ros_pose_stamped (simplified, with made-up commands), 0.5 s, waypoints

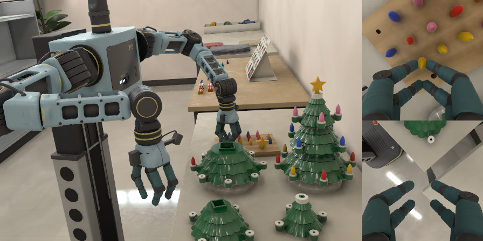R 346 -366 965, 0 0 -100, 87 -50 0, 26, tips 19 -21 131, 19 21 131, -19 21 131, -19 -21 131. L 372 305 817, 0 0 -100, 96 -26 0, 8, tips 19 11 131, 19 -13 131, -19 -5 128, -19 7 128. Base. Camera 679 -1049 1406, -33 88 -33, 94 32 -9
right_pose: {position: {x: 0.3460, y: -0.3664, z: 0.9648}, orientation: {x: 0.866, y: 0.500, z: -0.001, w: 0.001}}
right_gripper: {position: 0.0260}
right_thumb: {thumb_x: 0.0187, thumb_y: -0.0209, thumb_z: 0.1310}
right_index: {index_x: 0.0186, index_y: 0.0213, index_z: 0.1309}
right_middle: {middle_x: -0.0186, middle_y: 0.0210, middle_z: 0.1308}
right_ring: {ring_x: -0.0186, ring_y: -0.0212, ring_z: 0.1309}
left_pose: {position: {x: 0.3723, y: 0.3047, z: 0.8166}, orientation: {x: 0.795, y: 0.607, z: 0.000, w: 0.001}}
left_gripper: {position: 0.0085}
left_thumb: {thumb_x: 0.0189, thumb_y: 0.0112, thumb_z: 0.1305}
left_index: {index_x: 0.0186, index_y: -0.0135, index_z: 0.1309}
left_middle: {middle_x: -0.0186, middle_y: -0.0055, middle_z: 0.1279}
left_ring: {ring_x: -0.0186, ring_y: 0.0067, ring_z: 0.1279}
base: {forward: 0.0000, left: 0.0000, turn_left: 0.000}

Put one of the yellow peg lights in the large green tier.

right_pose: {position: {x: 0.3459, y: -0.3664, z: 0.9649}, orientation: {x: 0.866, y: 0.500, z: -0.001, w: 0.002}}
right_thumb: {thumb_x: 0.0187, thumb_y: -0.0205, thumb_z: 0.1312}
right_index: {index_x: 0.0186, index_y: 0.0210, index_z: 0.1310}
right_middle: {middle_x: -0.0186, middle_y: 0.0203, middle_z: 0.1307}
right_ring: {ring_x: -0.0186, ring_y: -0.0204, ring_z: 0.1309}
left_pose: {position: {x: 0.3717, y: 0.3044, z: 0.8289}, orientation: {x: 0.794, y: 0.608, z: 0.000, w: 0.000}}
left_gripper: {position: 0.0000}
left_thumb: {thumb_x: 0.0189, thumb_y: 0.0025, thumb_z: 0.1270}
left_index: {index_x: 0.0186, index_y: 0.0011, index_z: 0.1249}
left_middle: {middle_x: -0.0186, middle_y: 0.0005, middle_z: 0.1250}
left_ring: {ring_x: -0.0186, ring_y: 0.0009, ring_z: 0.1253}
base: {forward: 0.0001, left: 0.0001, turn_left: 0.000}
